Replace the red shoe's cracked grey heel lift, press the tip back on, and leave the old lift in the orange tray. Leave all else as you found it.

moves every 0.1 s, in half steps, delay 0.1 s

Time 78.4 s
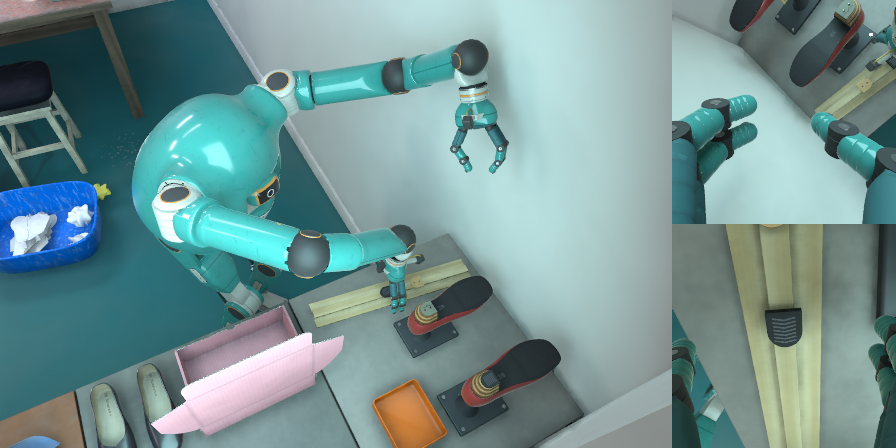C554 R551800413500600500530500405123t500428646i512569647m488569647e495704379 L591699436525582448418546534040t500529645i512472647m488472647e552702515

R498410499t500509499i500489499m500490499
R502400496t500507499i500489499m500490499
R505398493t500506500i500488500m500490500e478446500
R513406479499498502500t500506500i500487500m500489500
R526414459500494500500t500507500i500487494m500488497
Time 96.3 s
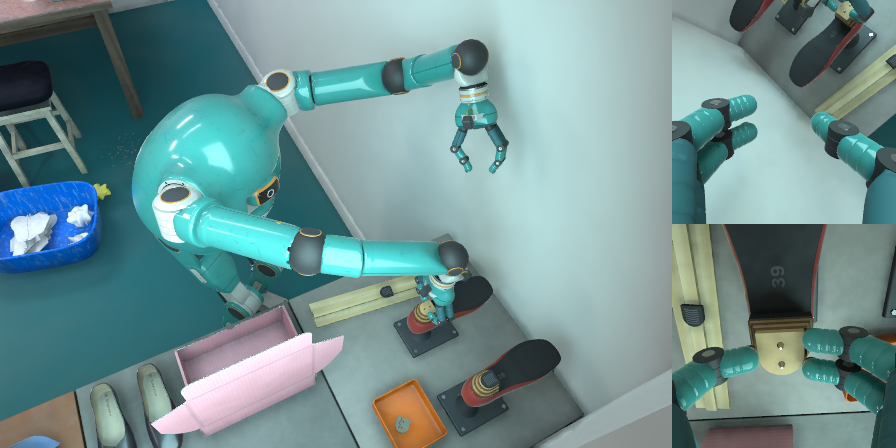C554 R571773382500600500543500410030t500473630i512521631m488521631e497705381 L591699436525582448418546534040t500529645i512472647m488472647e552702515

R482454527500504500500
R466470551500506500500t500497500m500506499
R454490570500506500500
R447510582502508501500
R445528586502508501500
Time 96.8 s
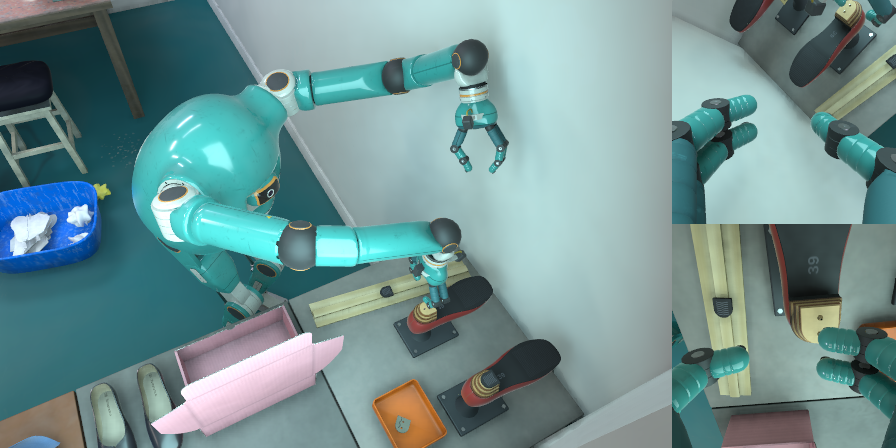C554 R563765395501600500539499408045t500468630i512530631m488530631e491694376 L591699436525582448418546534040t500529645i512472647m488472647e552702515

R449540581502508501500e493482501
R460562566501508503500e505502509
R471582549e513520510
R484598528502502501500
R494602510
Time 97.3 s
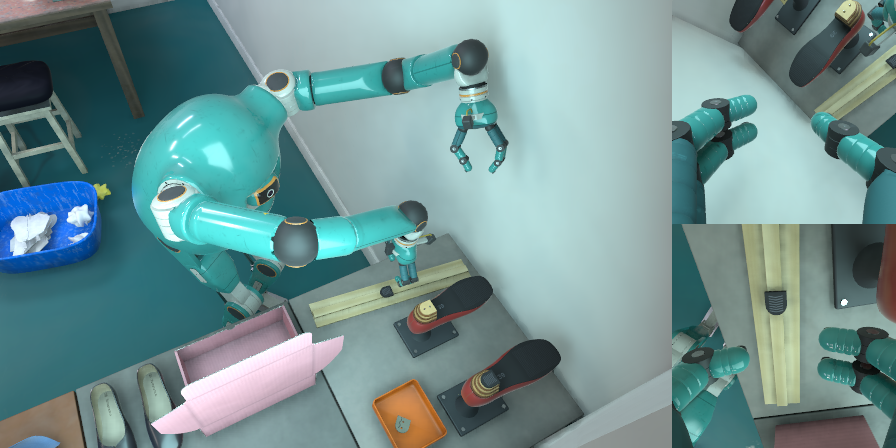C554 R552781412500600500533500406045t500468630i512531631m488530630e493696378 L591699437525582448418546534040t500529645i512472647m488472647e552702516

R499604502
R502594501
R500578500
R502556501
R500530500
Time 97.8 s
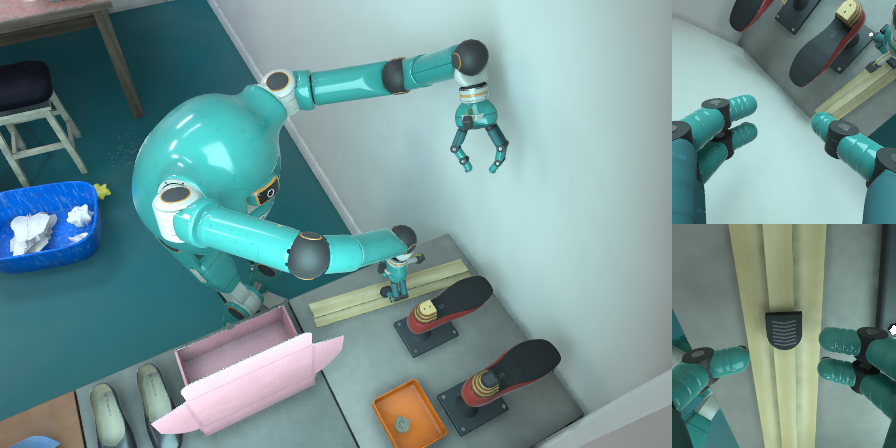C554 R552806413500600501533501406045t500468630i512531631m488530630e497711379 L591699436525582448418546534040t500529645i512472647m488472647e552702516

hold
hold
hold
hold
R501508498e503496508
R501514498498500499500e505502509
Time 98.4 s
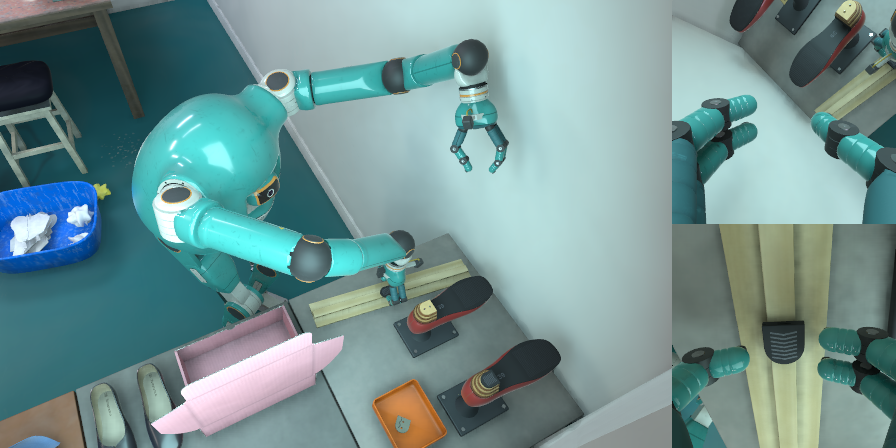C554 R552809413500600501533501406045t500468630i512531631m488530630e497711380 L591699436525582448418546534040t500529645i512472647m488472647e552702516

R501518498
R500516500
R501510498
hold
R500500500
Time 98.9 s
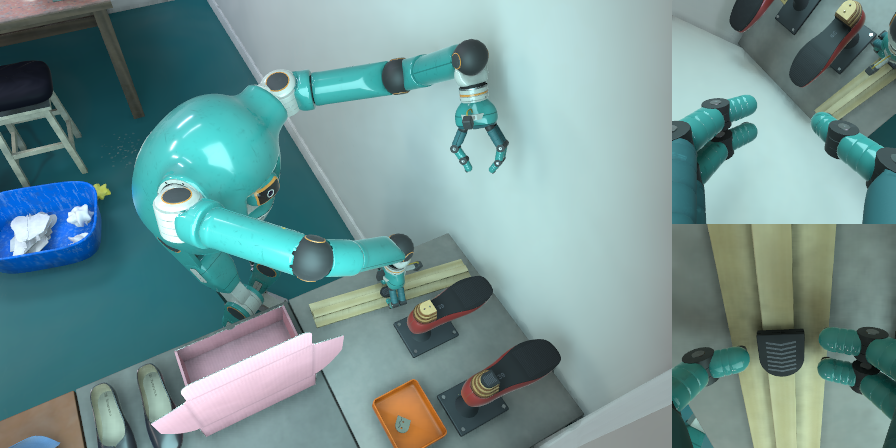C554 R552812413500600500533500406045t500468630i512531631m488530630e498713380 L591699436525582448418546534040t500529645i512472647m488472647e552702515

Rt500502499i500495499m500496500
Rt500503499m500495500
Rt500505500i500495500
Rt500506500i500495500m500495500
Ri500495500m500495500
Ri500495500m500495500
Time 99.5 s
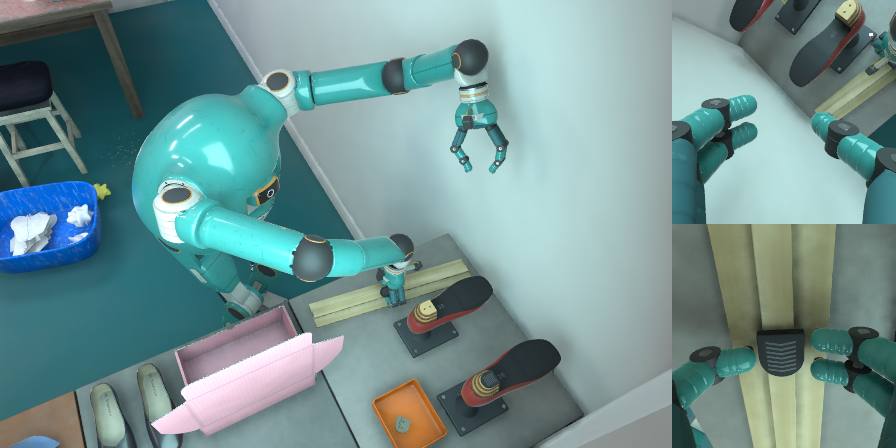C554 R552812413500600500533500406032t500474629i512524630m488524630e498713380 L591699436525582448418546534040t500529645i512472647m488472647e552702515

Rt500502500i500495500m500495500
Rt500503500i500495500m500495500
Rt500503500i500495500m500495500
R500502500t500499500i500500501m500495500
Rt500501499i500499499m500499499
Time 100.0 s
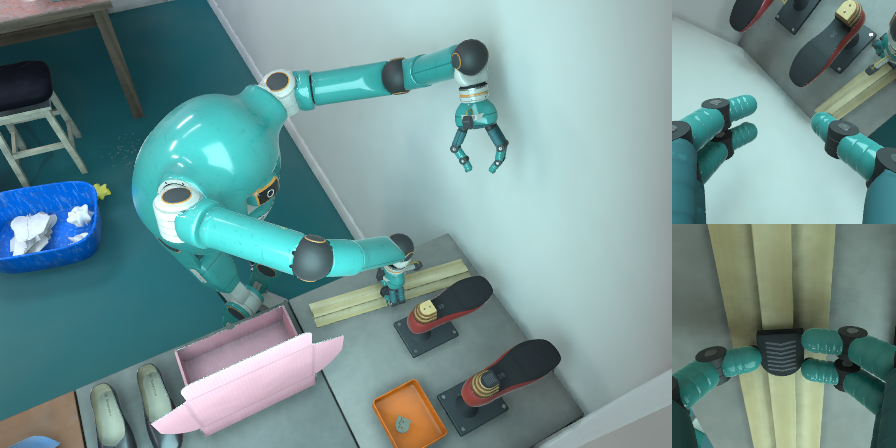C554 R552812413500600500533500406026t500476630i512519631m488519631e498713380 L591699436525582448418546534040t500529645i512472647m488472647e552702515

Rt500503498i500497498m500498498
hold
Rt500505499m500497499
Rt500504499
R500498500t500505499i500496499m500496499
R500490500
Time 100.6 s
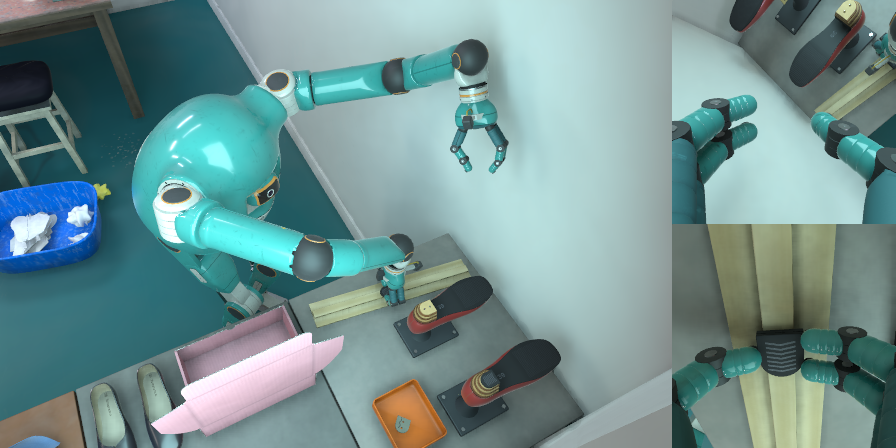C554 R552812413500600500533500406025t500476629i512519630m488519630e498713380 L591699436525582448418546534040t500529645i512472647m488472647e552702515

R500474500
R500452500t500507497i500495498m500494498
R500432500
R500414500
R500402500t500508496i500493498m500493497
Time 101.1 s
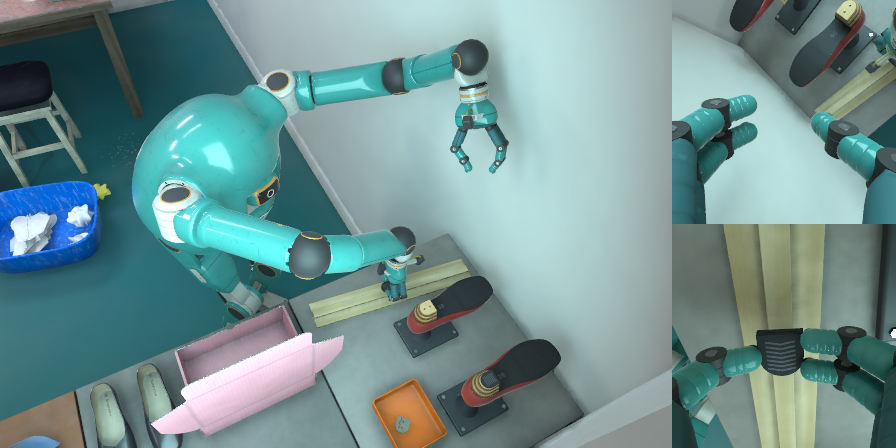C554 R552800413501600500533500406025t500476630i512519630m488519631e495704378 L591699436525582448418546534040t500529645i512472647m488472647e552702515

R500396500e480440496
R502396496t500510495m500492496e480440502
R508400486499498502500i500492497
R518406473499496502500
R531424450500494500500
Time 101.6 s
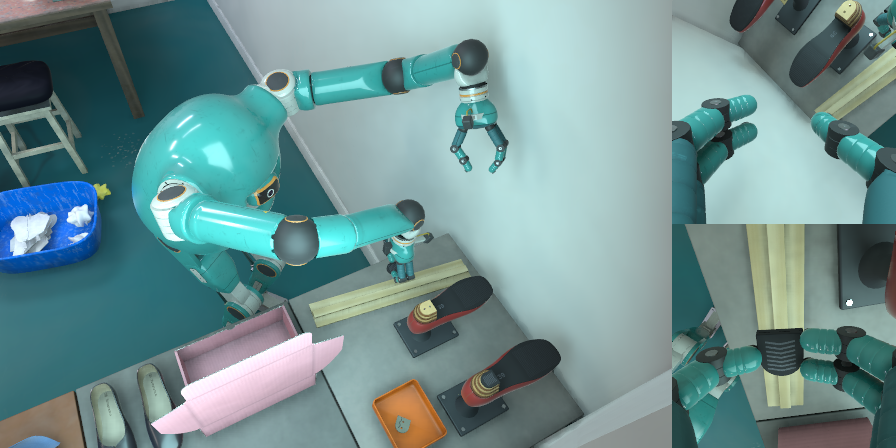C554 R553772411500600499534499406025t500476630i512519631m488518631e490690377 L591699437525582448418546534040t500529645i512472647m488472647e552702515

R543444433502494501500
R551468419501492503500
R552488415499490502500
R551500417498490499500
R547506427499492497500
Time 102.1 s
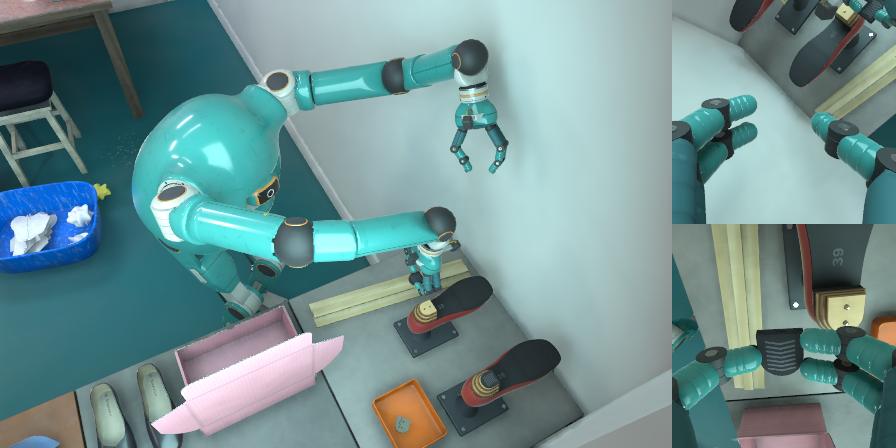C554 R566761391499600500541501409025t500476630i512519631m488518631e493697379 L591699436525582448418546534040t500529645i512472647m488472647e552702515

R530522454
R512536481
R505526493
hold
hold
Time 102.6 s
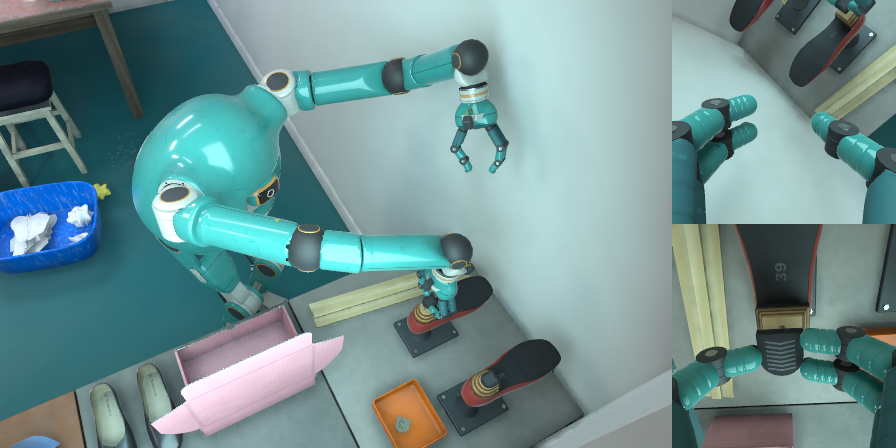C554 R571767382500600500543500410025t500476630i512519631m488518631e496704381 L591699436525582448418546534040t500529645i512472647m488472647e552702515

hold
R500512500
R500524500
R500524500
R500516500
